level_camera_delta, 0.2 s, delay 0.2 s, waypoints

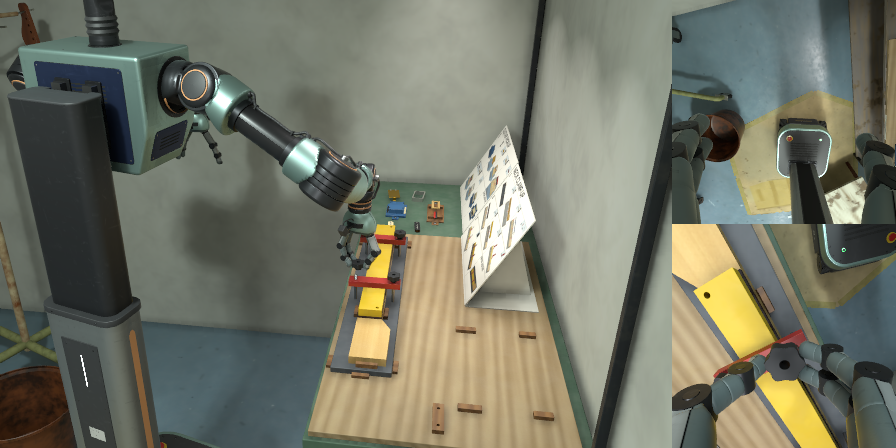R 56 785 1447, 0 100 0, -84 0 55, 26, tips 0 -23 145, 12 21 147, -12 20 146. L -443 668 1944, 0 100 0, 92 0 -40, 126, tips 0 75 145, 12 -74 147, -12 -74 147. Base. Camera 936, 0 42 91, 100 0 0

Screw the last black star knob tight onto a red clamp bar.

R498503507501404500485t500515495i500487496m500490497 L500500500500500500500 B500499500
